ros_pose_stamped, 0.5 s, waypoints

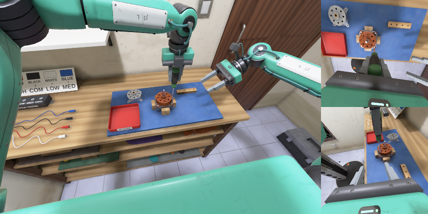R 506 -295 203, 0 82 -58, 100 0 1, 60. L 538 -150 236, 2 0 -100, -10 -99 0, 29. Base. Head -10 50. Camera 130 -16 547, 63 -11 -77, -17 -98 0
right_pose: {position: {x: 0.5060, y: -0.2945, z: 0.2025}, orientation: {x: -0.626, y: -0.630, z: -0.326, w: 0.323}}
right_gripper: {position: 0.0603}
left_pose: {position: {x: 0.5377, y: -0.1501, z: 0.2362}, orientation: {x: -0.999, y: 0.051, z: -0.008, w: 0.000}}
left_gripper: {position: 0.0288}
base: {forward: 0.0000, left: 0.0000, turn_left: 0.000}
head: {pan: -0.175, tilt: 0.871}

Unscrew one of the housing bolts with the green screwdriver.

right_pose: {position: {x: 0.5061, y: -0.2945, z: 0.2023}, orientation: {x: -0.626, y: -0.630, z: -0.326, w: 0.324}}
left_pose: {position: {x: 0.5377, y: -0.1494, z: 0.2355}, orientation: {x: -0.792, y: 0.611, z: -0.006, w: -0.004}}
left_gripper: {position: 0.0000}
